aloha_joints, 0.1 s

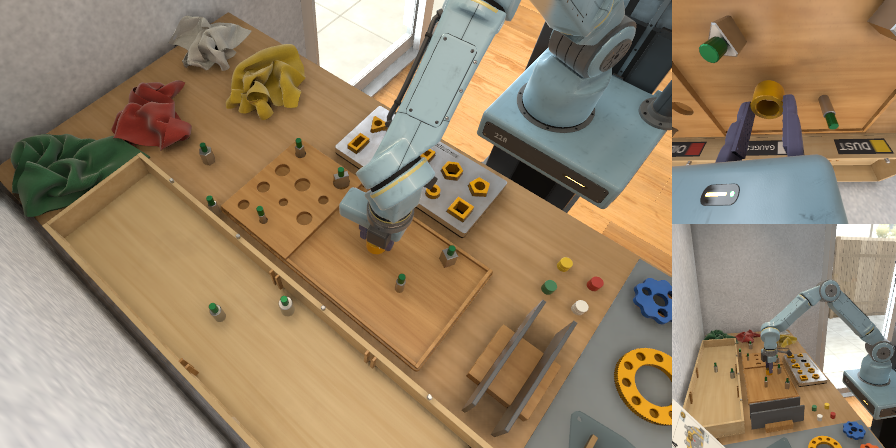R joints 16 41 19 91 -31 59 -19, 618 -35 61, 0 0 -100, -21 98 0, 34. Torso joints 455. Base. Camera 918 157 737, -35 -36 -87, -68 73 -3
[0.273, 0.711, 0.325, 1.592, -0.547, 1.032, -0.337, 0.47, 0.455, 0.000, 0.000, 0.000]

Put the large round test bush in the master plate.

[0.291, 0.659, 0.334, 1.598, -0.544, 1.084, -0.375, 0.03, 0.455, 0.000, 0.000, 0.000]
